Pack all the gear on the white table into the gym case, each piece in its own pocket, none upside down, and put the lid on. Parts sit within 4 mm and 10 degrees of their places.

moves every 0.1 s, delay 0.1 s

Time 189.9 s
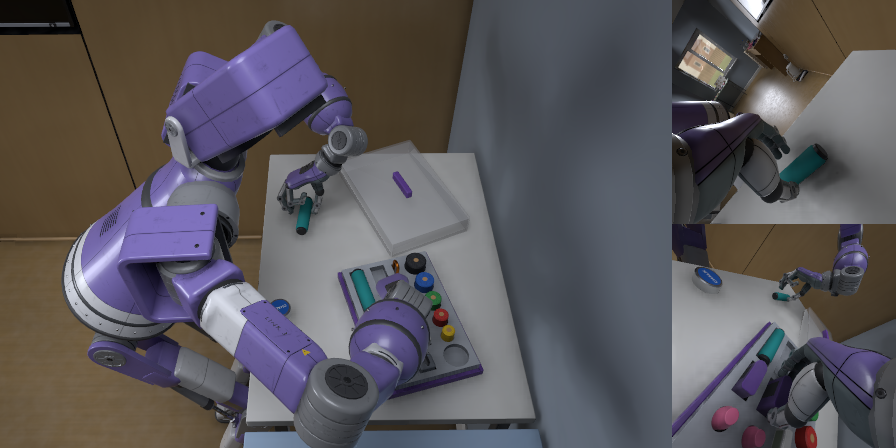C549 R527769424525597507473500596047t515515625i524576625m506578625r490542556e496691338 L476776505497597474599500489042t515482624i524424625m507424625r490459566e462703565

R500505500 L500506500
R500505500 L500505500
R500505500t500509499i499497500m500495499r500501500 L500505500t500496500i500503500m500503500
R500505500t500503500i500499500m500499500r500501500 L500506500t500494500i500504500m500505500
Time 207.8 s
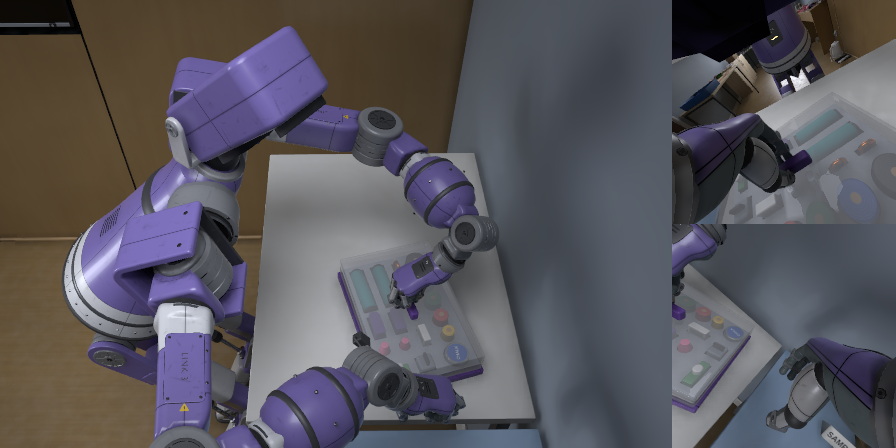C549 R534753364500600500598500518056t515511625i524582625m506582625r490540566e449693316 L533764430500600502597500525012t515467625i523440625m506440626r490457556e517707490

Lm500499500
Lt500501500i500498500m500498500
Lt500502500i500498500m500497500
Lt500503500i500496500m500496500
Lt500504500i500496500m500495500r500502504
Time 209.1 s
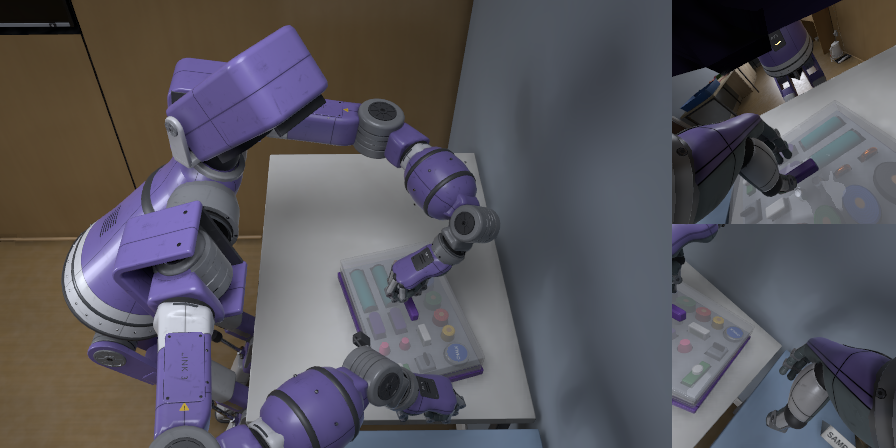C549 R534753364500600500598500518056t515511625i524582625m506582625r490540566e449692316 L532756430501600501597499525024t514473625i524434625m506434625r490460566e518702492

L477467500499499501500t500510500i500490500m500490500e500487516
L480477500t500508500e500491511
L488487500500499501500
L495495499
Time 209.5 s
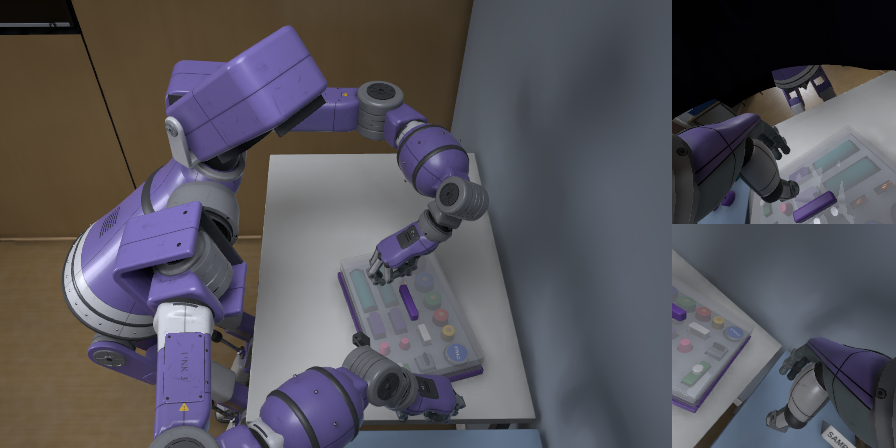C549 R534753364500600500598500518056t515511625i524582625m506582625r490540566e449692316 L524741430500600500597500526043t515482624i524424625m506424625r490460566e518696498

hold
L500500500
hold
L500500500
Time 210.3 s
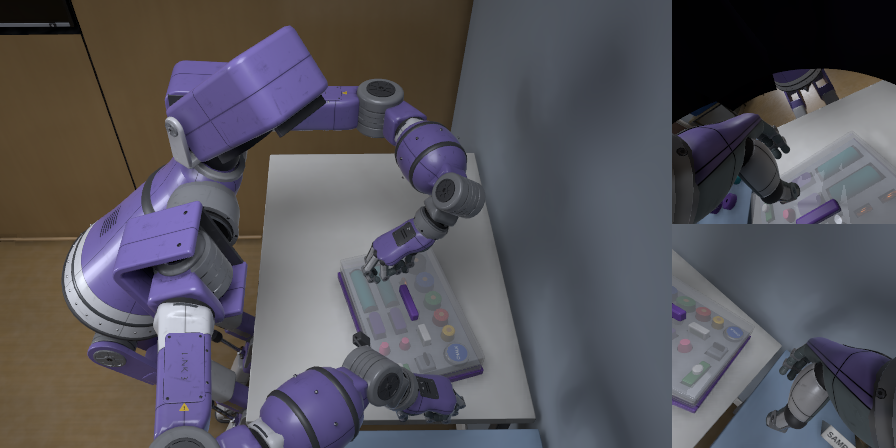C549 R534753364500600500598500518056t515511625i524582625m506582625r490540566e449692316 L522740430499600500596501527045t515483624i524423625m506423625r490460566e518696498

hold
hold
hold
hold
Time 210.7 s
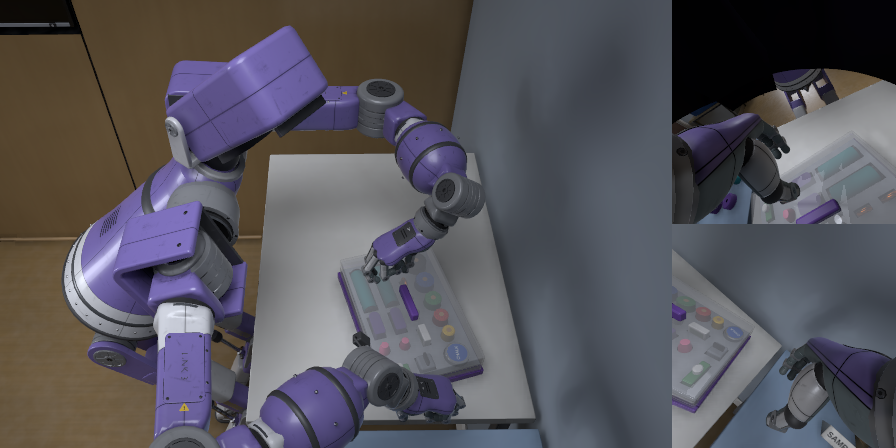C549 R534753364500600500598500518056t515511625i524582625m506582625r490540566e449692316 L522740430499600500596501527045t515483624i524423625m506423625r490460566e518696498

done
